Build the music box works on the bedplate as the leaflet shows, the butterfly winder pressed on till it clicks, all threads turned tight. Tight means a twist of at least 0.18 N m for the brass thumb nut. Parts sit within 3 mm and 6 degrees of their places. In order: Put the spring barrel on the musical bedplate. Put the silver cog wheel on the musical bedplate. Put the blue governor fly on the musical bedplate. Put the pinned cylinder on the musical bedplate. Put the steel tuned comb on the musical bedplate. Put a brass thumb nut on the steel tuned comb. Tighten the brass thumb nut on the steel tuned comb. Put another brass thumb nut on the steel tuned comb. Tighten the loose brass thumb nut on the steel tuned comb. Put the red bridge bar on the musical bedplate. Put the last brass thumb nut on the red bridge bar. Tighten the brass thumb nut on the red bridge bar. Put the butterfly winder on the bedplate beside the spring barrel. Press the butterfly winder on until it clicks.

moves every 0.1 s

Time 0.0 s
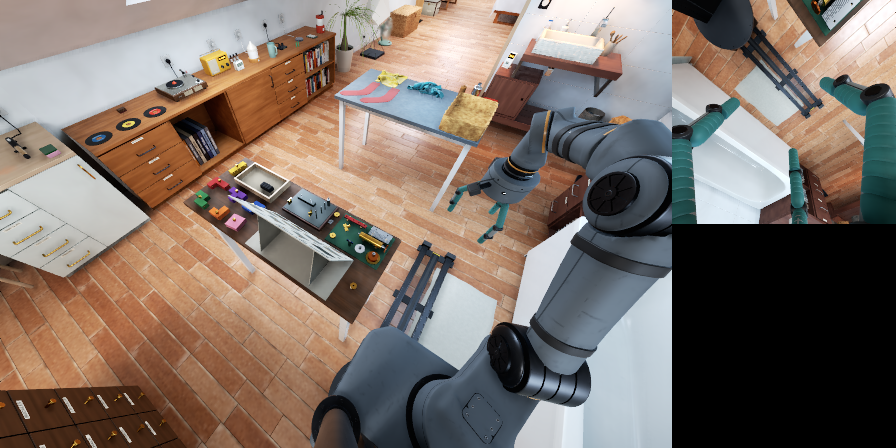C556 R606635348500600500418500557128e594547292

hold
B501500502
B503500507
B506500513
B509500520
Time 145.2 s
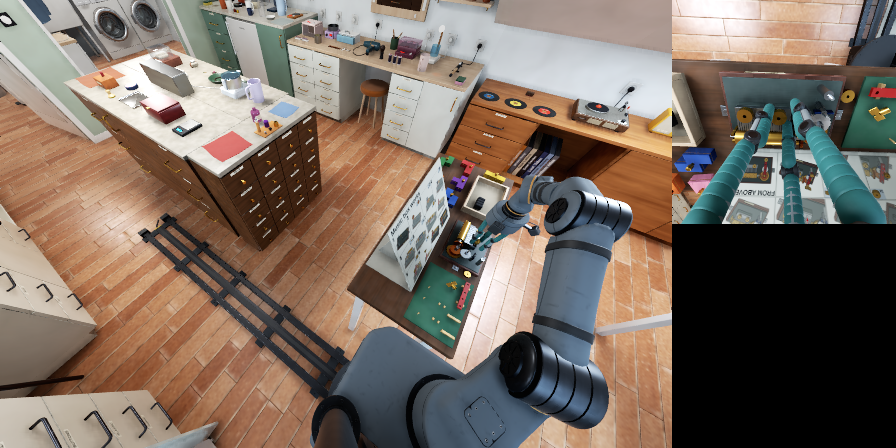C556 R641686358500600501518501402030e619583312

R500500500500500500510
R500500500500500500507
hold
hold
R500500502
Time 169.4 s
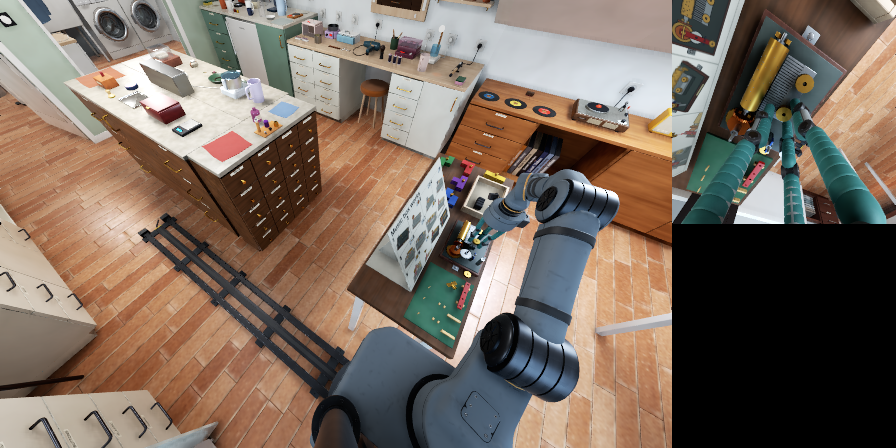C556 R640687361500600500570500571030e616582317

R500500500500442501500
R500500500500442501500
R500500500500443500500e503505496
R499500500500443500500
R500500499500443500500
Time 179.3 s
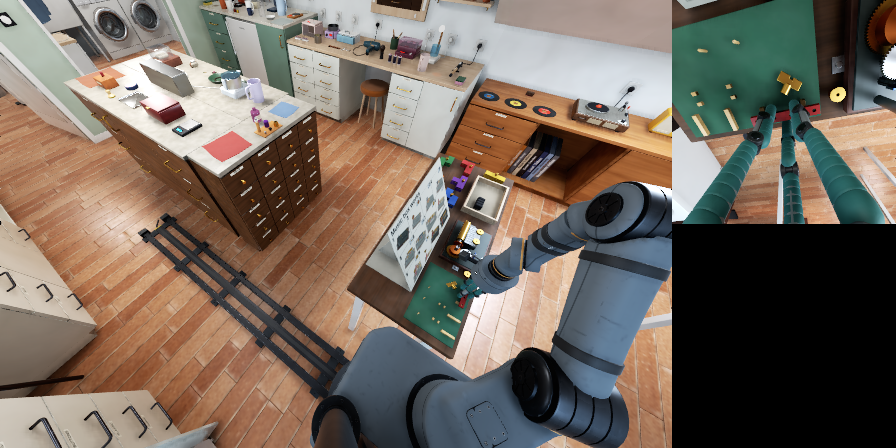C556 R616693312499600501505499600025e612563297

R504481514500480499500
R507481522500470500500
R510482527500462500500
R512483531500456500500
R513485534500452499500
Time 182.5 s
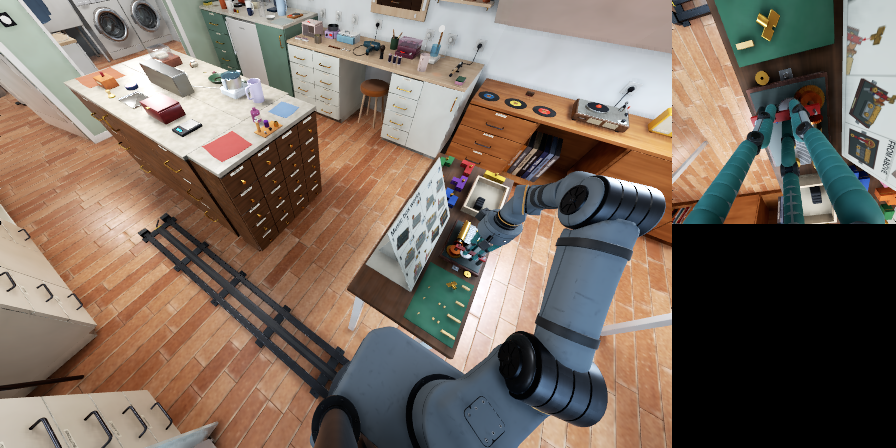C556 R629684346500600499400500508025e613570307

R500500500
hold
hold
hold
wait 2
R500500500500500500510
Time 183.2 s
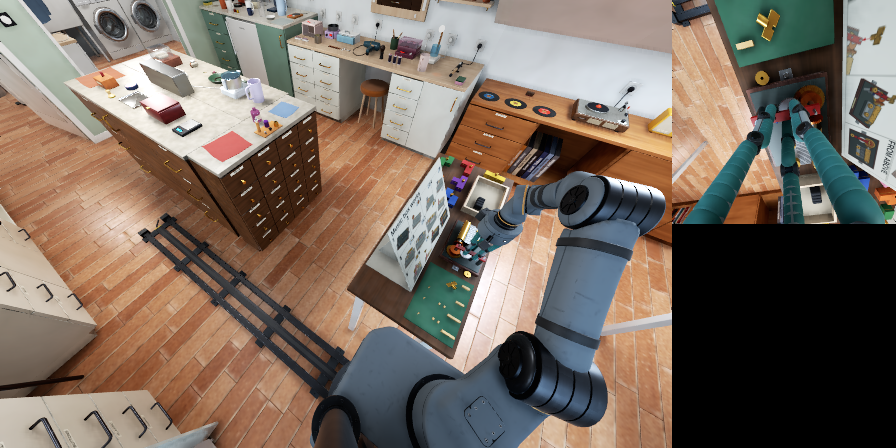C556 R629684346499600500400500508025e613570307

hold
hold
hold
R500498500
R500494500
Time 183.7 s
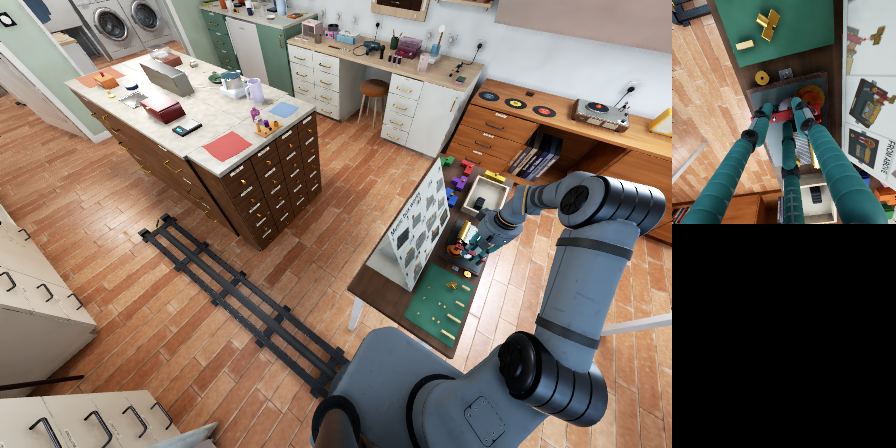C556 R629684346499600500400500508035e613569307

R500489499500498500500
R499487495500493500500
R499488490500486500504
R498494483500476500500
R497502479500468500505
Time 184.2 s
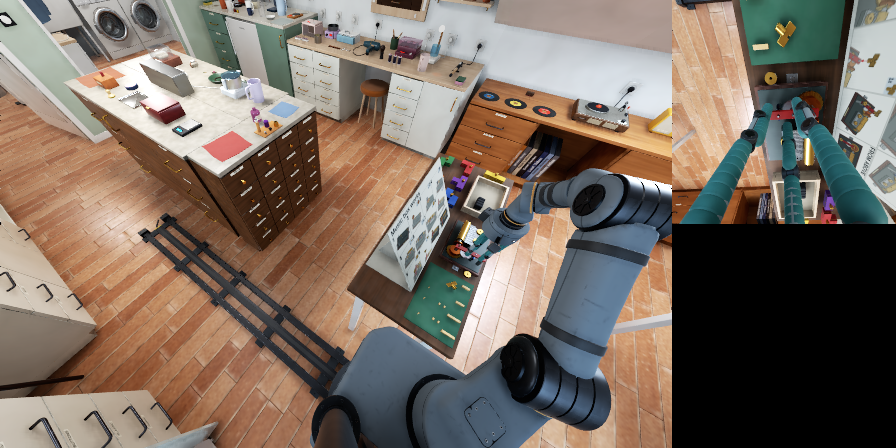C556 R628678342500600500401500487039e612564302

R496512476500461500500
R496518476500459500500
R497523479500461500500
R498523484500468501500
R498520490500477501500
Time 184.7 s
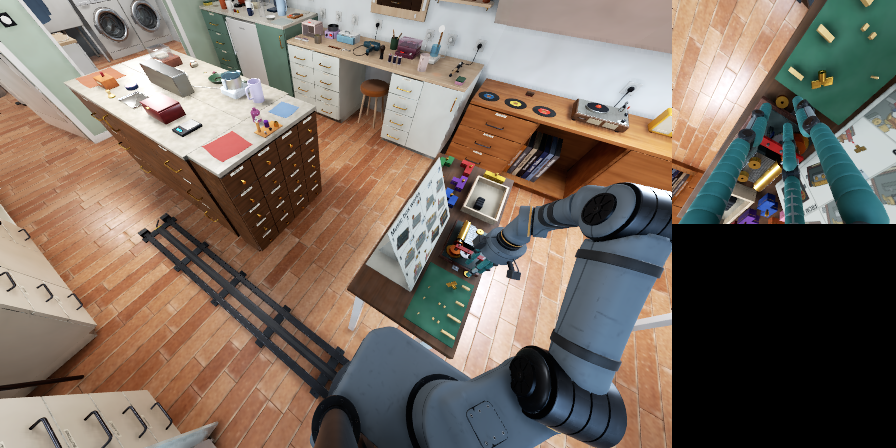C556 R626688331500600500432500427040e614566299

R499515494500485500500
R499509497500492500500
R500504499500497500500
R500502500500499500500
hold
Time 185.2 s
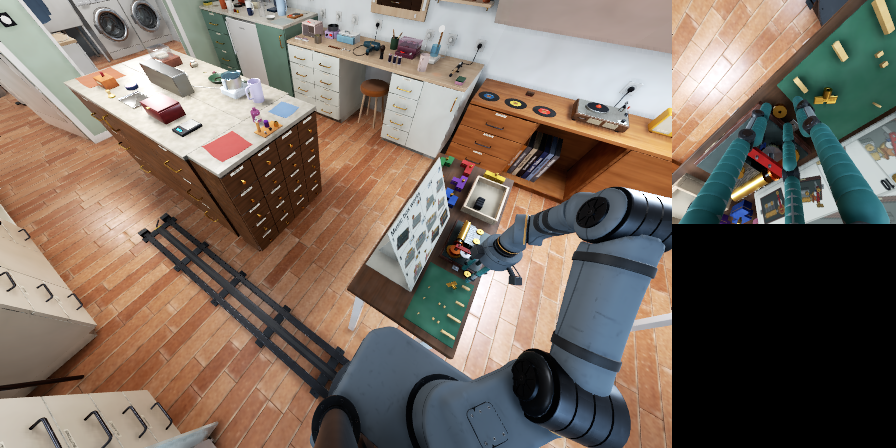C556 R626693329500600500444500417040e615569300

hold
R499505500
R499510500500501500500
R499511500
R499509501
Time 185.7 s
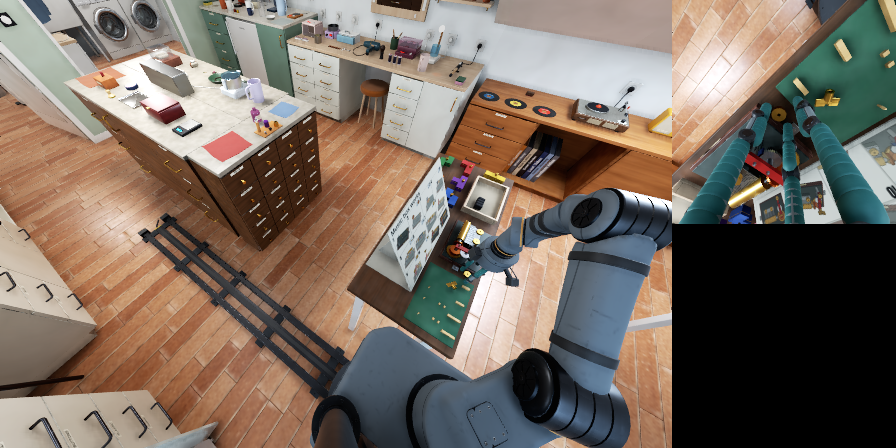C556 R626696329500600500443500417040e615571302

R499506500
R500503500
hold
R501501500
R500501500500500500486
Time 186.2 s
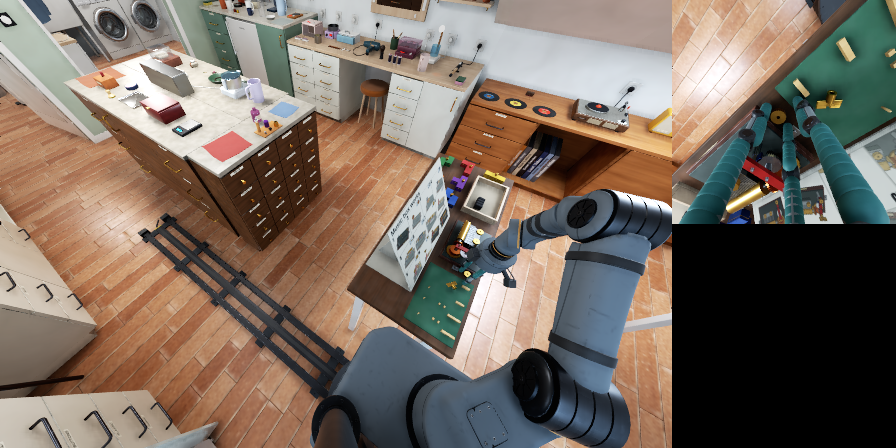C556 R626698329500600500443500418040e616572302

hold
hold
hold
hold
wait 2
R500499500500500500506
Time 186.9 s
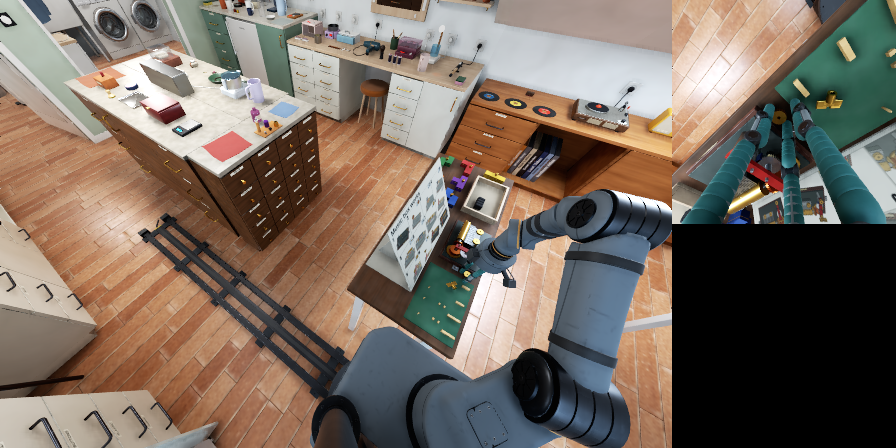C556 R626698329500600500443500418030e616573302

hold
R500500500
hold
hold
hold
R500494500500499500500
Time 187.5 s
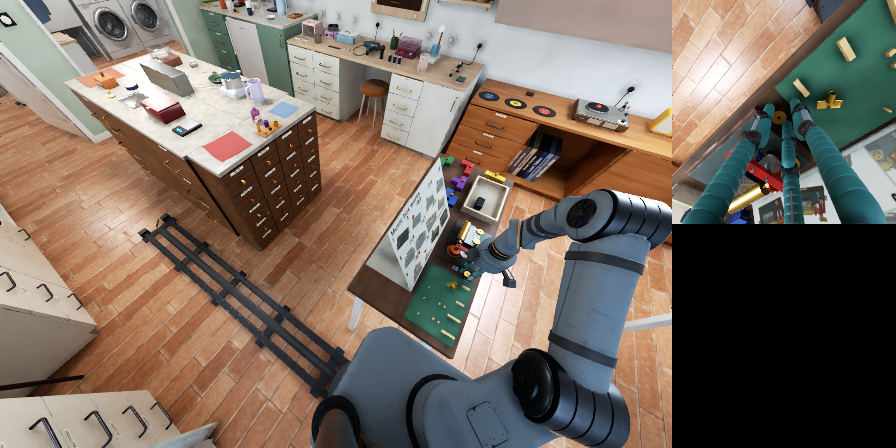C556 R626698329500600500444500417030e616572302

R501487500500497500500
R504478501500490500500
R507471503500481500500
R513467507500471499500
R518467511500465499500
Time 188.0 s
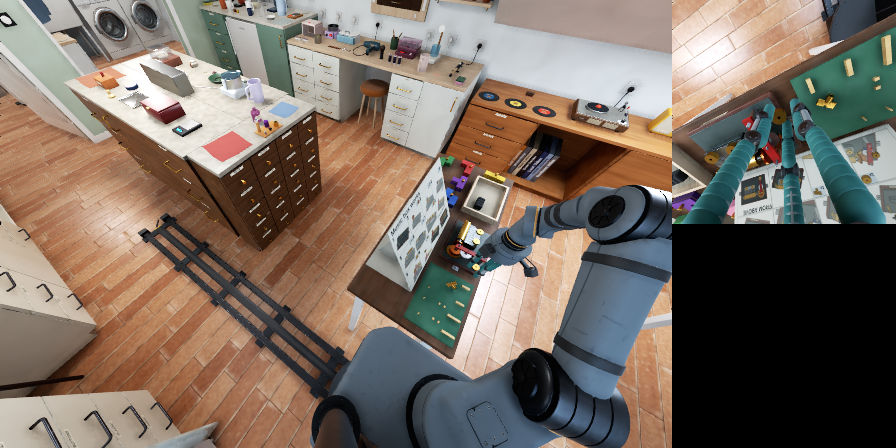C556 R630684331500600501475501403030e615565297

R521473514499466500500
R522482515499470500500
R518492512500477500500
R513497509501485499500
R508499506501492499500
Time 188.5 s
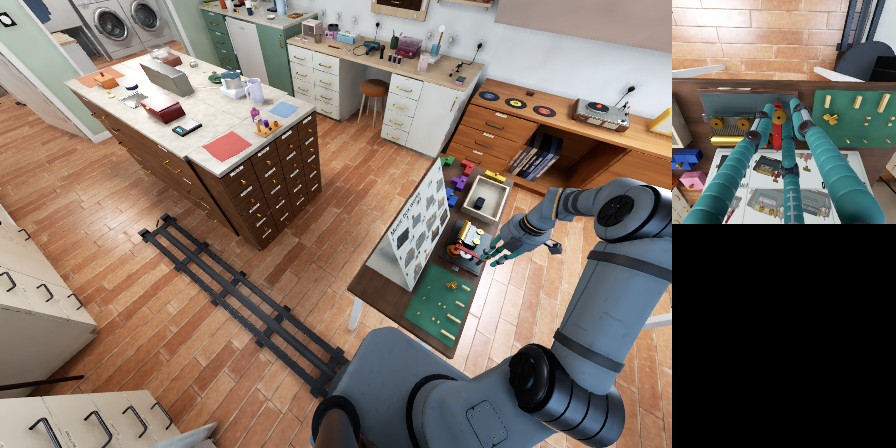C556 R639677338500600500517500402030e618565297

R504500503500496500500
hold
hold
hold
hold
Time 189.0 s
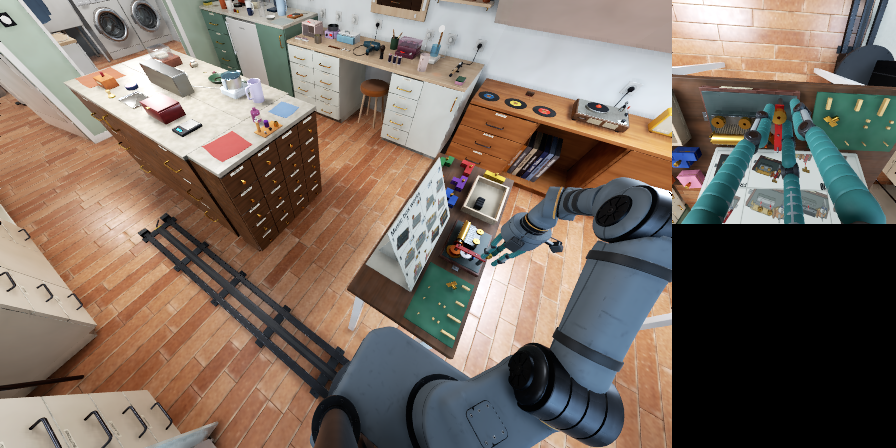C556 R639677338500600500520500402030e619566297

hold
hold
R500503500
R499505500
R499506501
R500505501
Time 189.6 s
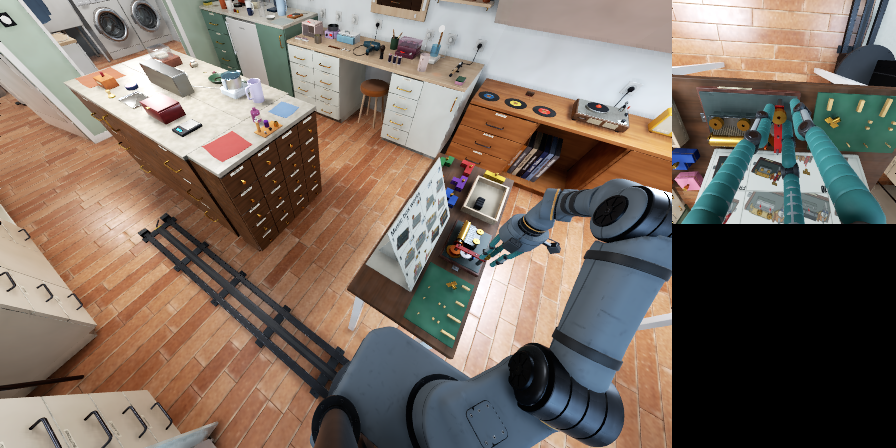C556 R639679338500600500519500402030e619567298

R500505500
R500506500
R500504500
R500500500
hold
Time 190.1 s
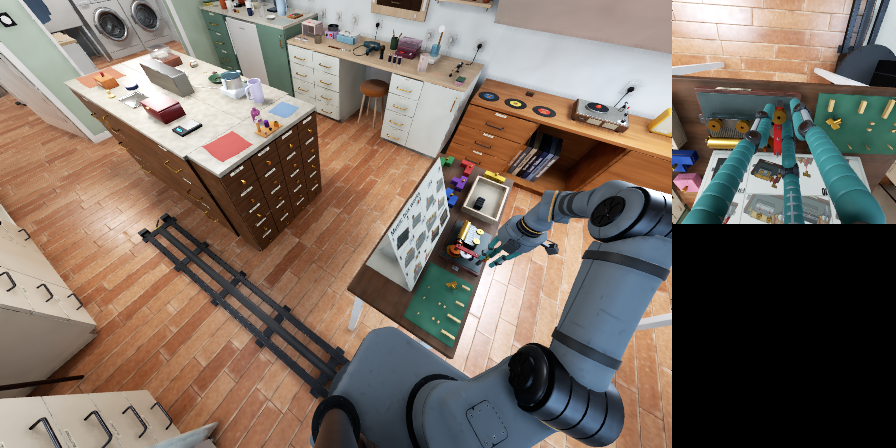C556 R639680338500600500519500402030e619568299

hold
hold
hold
hold
R500500500500500500510
R500500500500500499508
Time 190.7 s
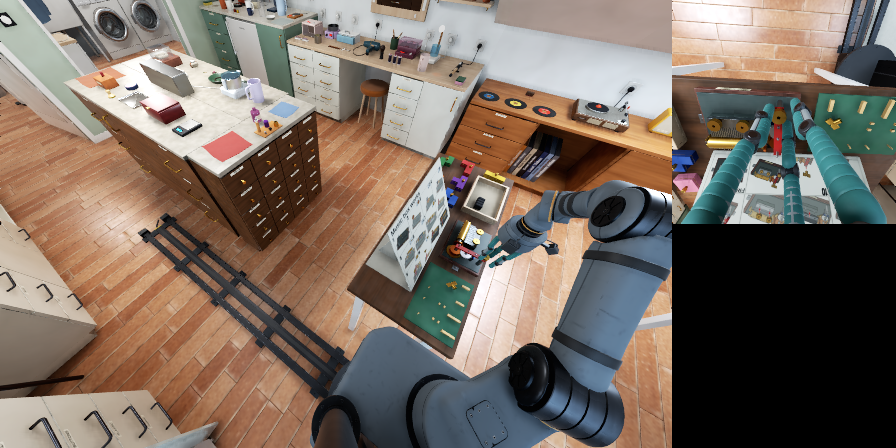C556 R639680338500600500519500402034e619567299

hold
hold
R500500501
R499501505
R498501509499500500500
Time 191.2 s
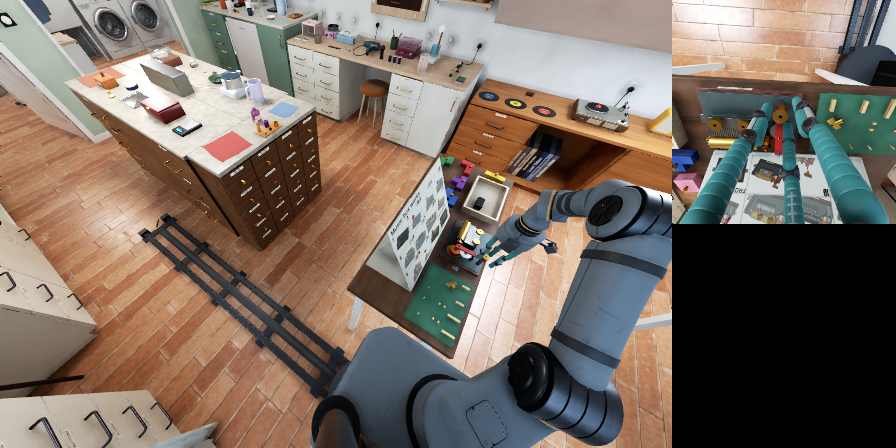C556 R639681340500600500520500402038e619568299

R498501508
R499501504
hold
hold
R500500500500500500483
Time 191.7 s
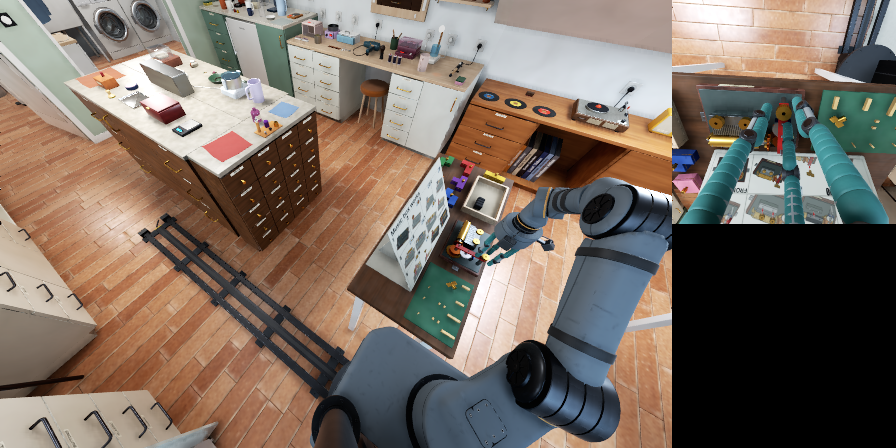C556 R638681341500600499519499402038e618569301

R500500501
hold
hold
hold
hold
R499500501501500500495
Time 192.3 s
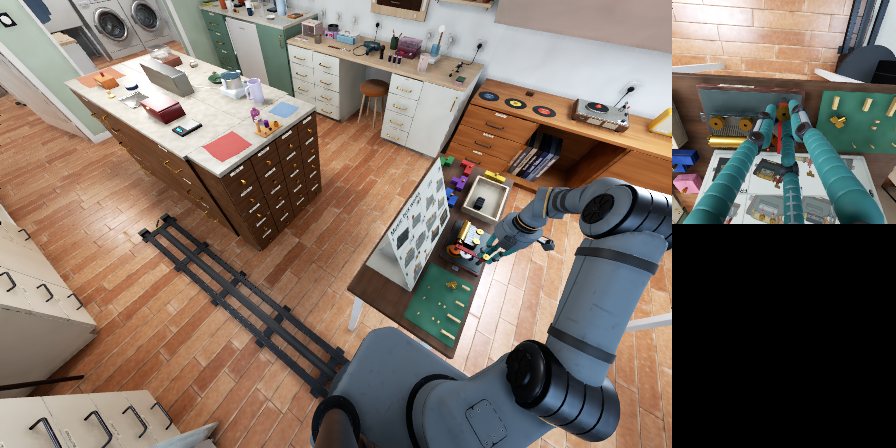C556 R639681341501600499520499402024e618569301

hold
hold
hold
hold
R500500501500515500500
R500500501500531500500
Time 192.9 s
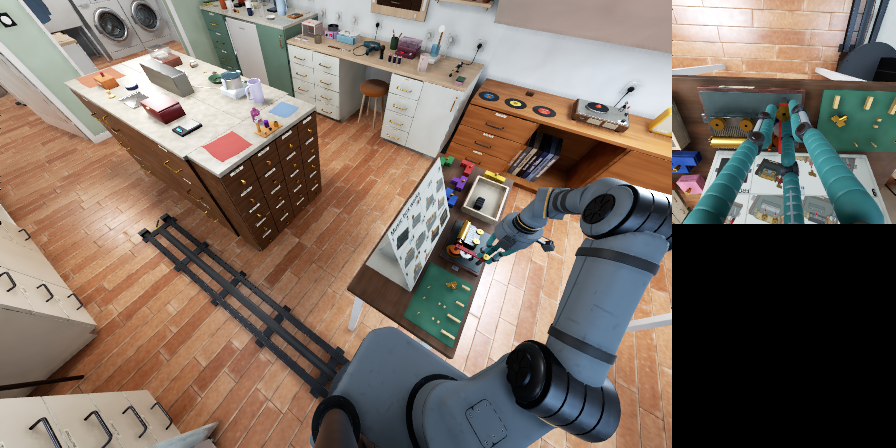C556 R639681341501600500511500401024e618569301

R499500501500545500500
R499500501500554500500
R499500501501558500500
R499500501501559500500
R499500501500559500500
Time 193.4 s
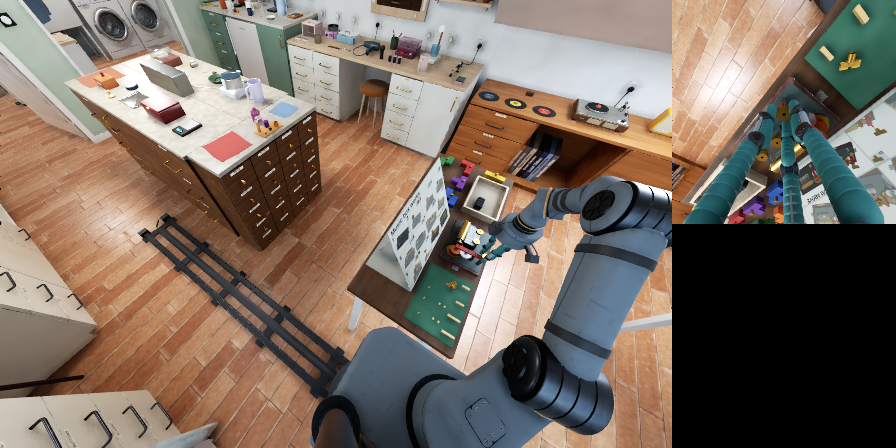C556 R639681341501600500425500434024e618568302

R499500501500559500500
R499500501501559500500
R499500501501559500500
R499500501500559500500
R499500501500560500500
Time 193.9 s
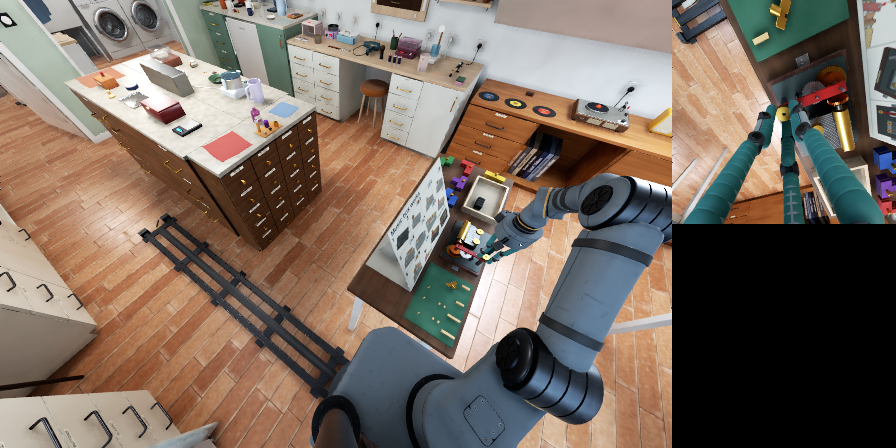C556 R639681341500600499407500536024e617567304

R499500501501560499500
R499500501501559499500
R499500501501559500500
R499500501501559500500e500500500
R499500501500559500500
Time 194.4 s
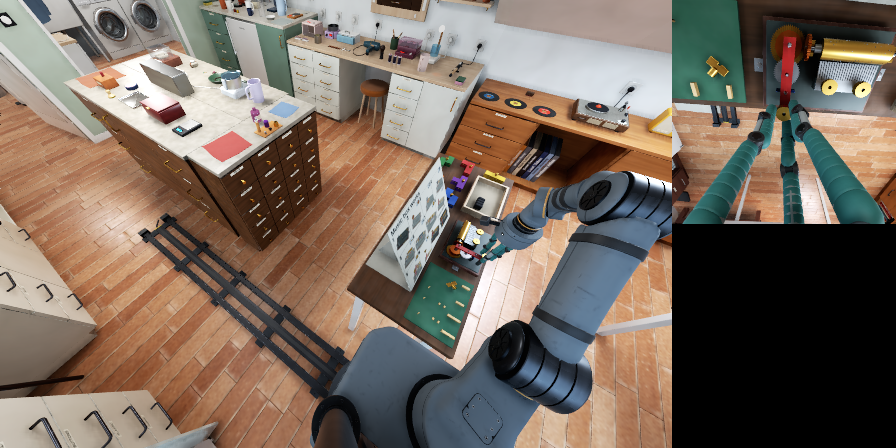C556 R639681341501600500489501599024e617566305

R499500501500560500500
R499500501501559499500
R499500501501559499500
R499500501500559500500
R499500501500559500500
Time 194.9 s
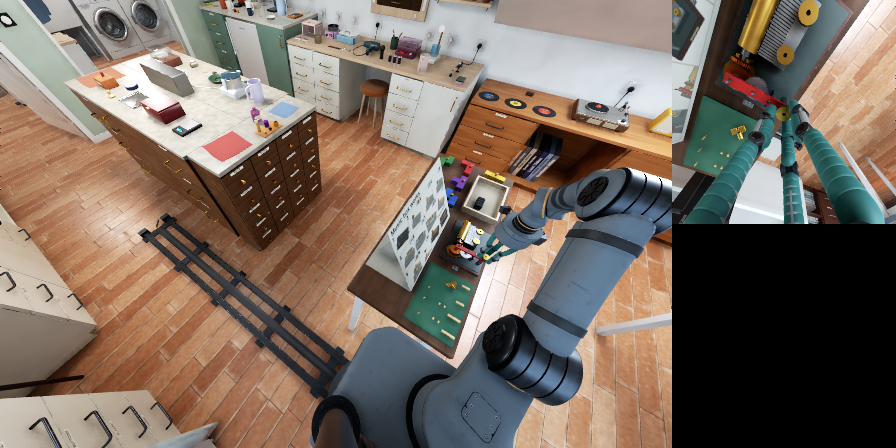C556 R639681341500600499584500554024e616565307

R499500501500559500500
R499500501501558500500
R499500501501550500500
R499500501500538500500
R499500501500521500500
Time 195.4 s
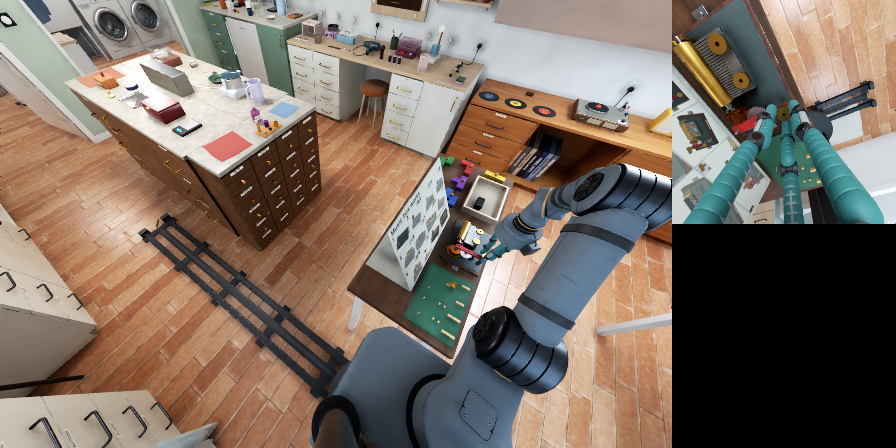C556 R639681341500600500593500464024e615565308

R499500501500507500500
hold
R499500501500500500500
hold
hold
R499500501500485500510
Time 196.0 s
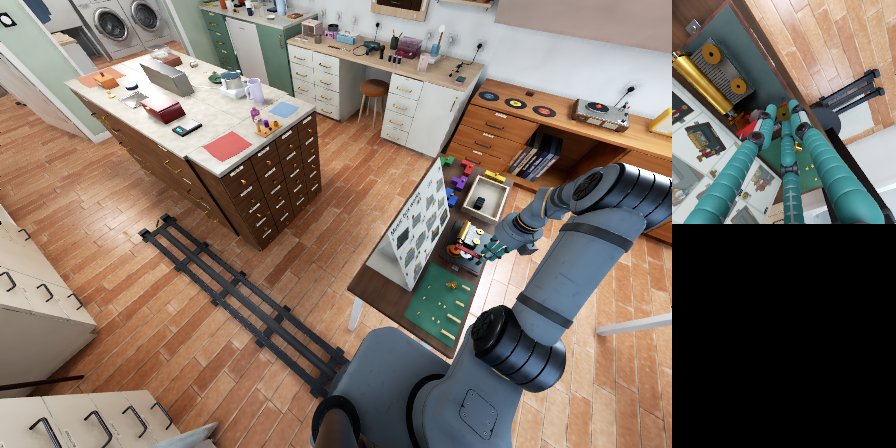C556 R639681341500600500591500459024e614565308

R499500501500469500506
R499500501500455500500
R500500500500447500500
R501500499500443500500
R501500499500442500500
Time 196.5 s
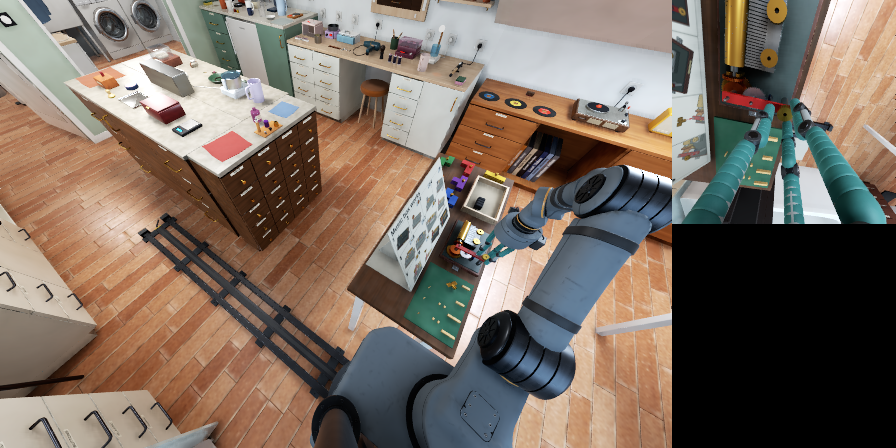C556 R638681341501600500589499547030e615565307

R500500500499442501500
R500500500499442501500
R500500500500442500500
R500500499500442500500e504503493
R500500500500442501500
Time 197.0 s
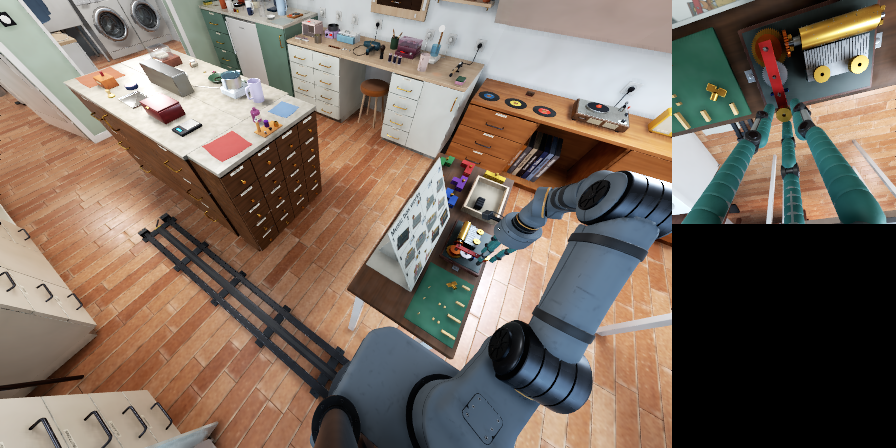C556 R639681341501600499501501600030e617566305

R501500500500442501500
R500500501500442501500
R499500500500443500500
R500500500500443500500
R501500499500442500500
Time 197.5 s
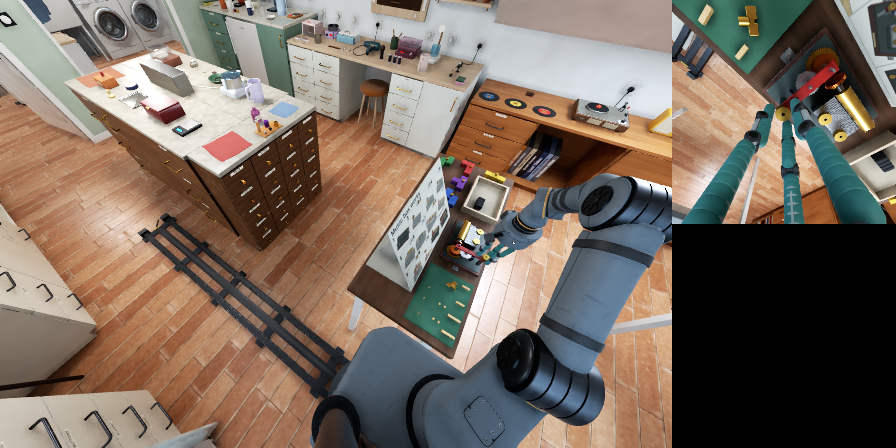C556 R639681341501600500412501548030e618567303

R500500500499442501500
R500500500499443500500
R500500500500442500500
R500500500500442500500
R500500500499442500500
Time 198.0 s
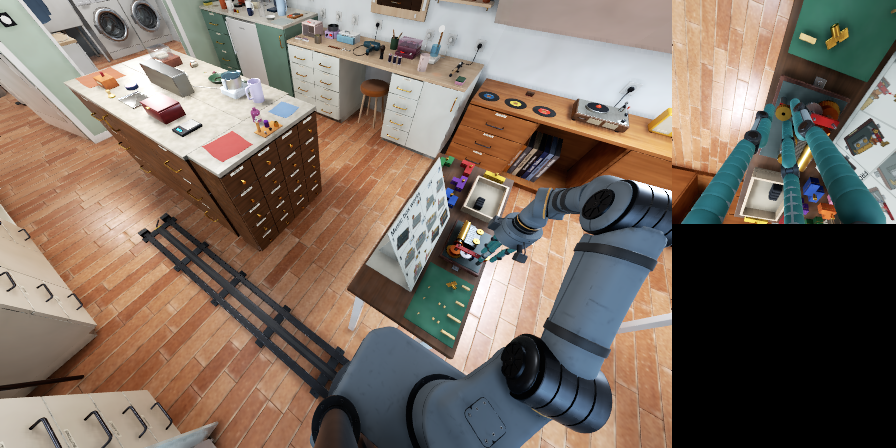C556 R639681341501600500416501446030e618568302

R500500501499442500500
R500500501500442501500
R500500499500442501500
R500500499500442500500
R500500500500444500500
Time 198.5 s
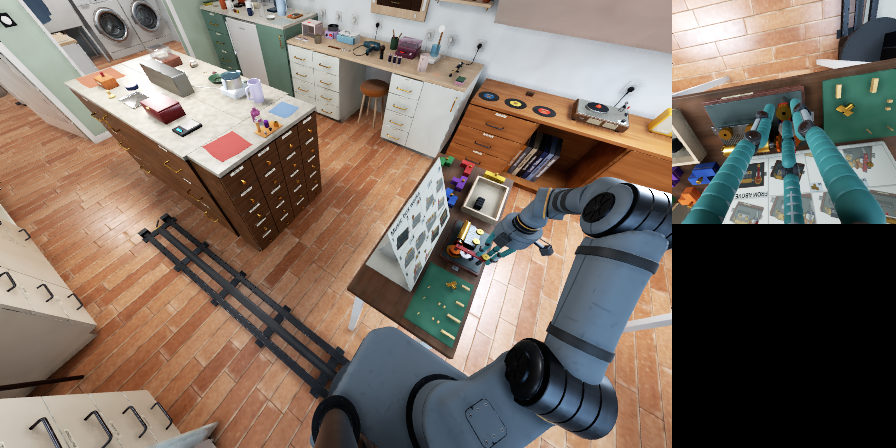C556 R638681341500600500507500400030e618568302

R500500500499452500500
R500500500499465500491
R500500500500494500500
R500500500500522500500
R500500501500543500500
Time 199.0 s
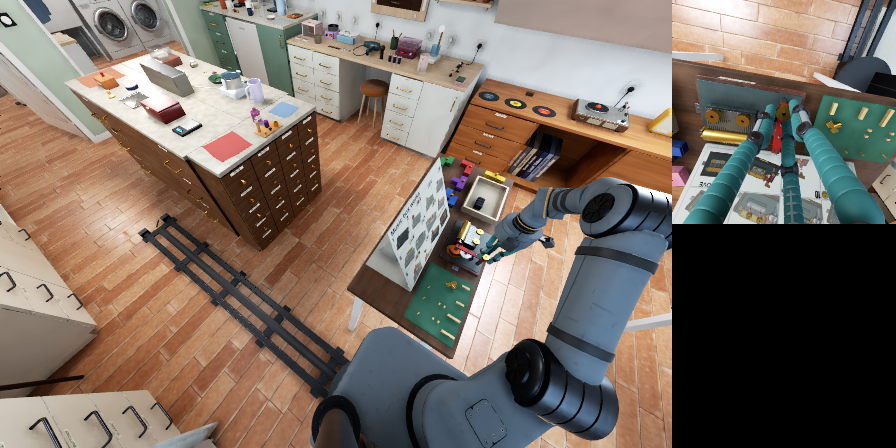C556 R639681341500600499523499403025e618569302

R499500501500554500500
R499500501501559499500
R499500501501559499495
R500500501501560500500
R500500501500560500500e500500500
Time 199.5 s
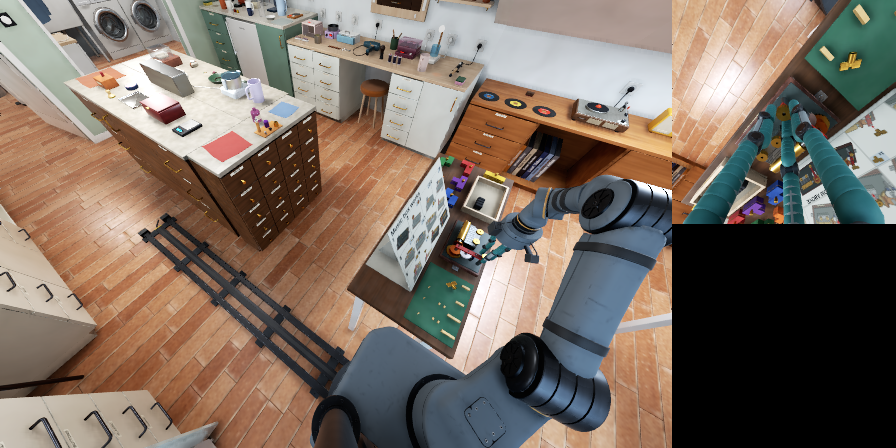C556 R639681341501600500425500434024e618567303

R500500501500560500500
R500500501501559500500
R499500501501559500500
R499500501501559500500
R499500501501560500500
